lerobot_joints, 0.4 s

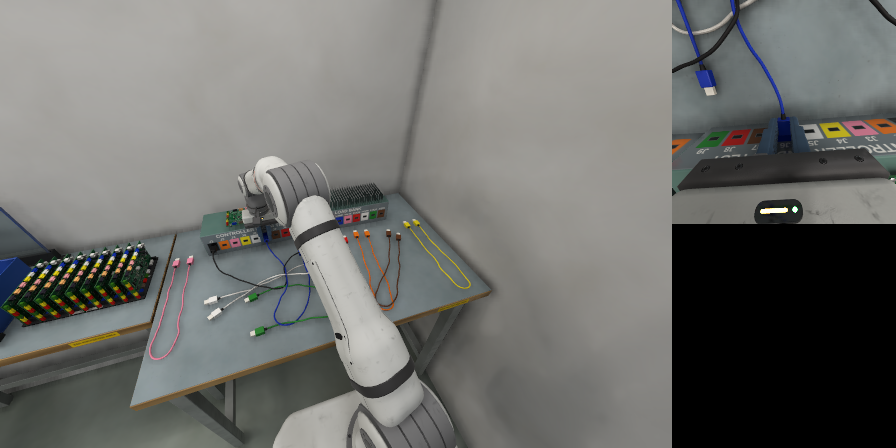R joints -15 47 73 0 60 15, 697 176 50, 1 0 -100, -1 100 0, 17. Torso joints 402. Base. Camera 6 125 644, 74 -23 -64, -30 -96 0
{"j1.pos": -15.5, "j2.pos": 46.5, "j3.pos": 72.6, "j4.pos": 0.0, "j5.pos": 60.3, "j6.pos": 15.1, "grip.pos": 15, "t1.pos": 402.4, "forward.pos": 0.0, "left.pos": 0.0, "turn_left.pos": 0.0}

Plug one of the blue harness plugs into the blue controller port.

{"j1.pos": -15.6, "j2.pos": 46.6, "j3.pos": 72.6, "j4.pos": -0.5, "j5.pos": 60.5, "j6.pos": 15.4, "grip.pos": 24, "t1.pos": 402.4, "forward.pos": 0.1, "left.pos": 0.0, "turn_left.pos": 0.0}
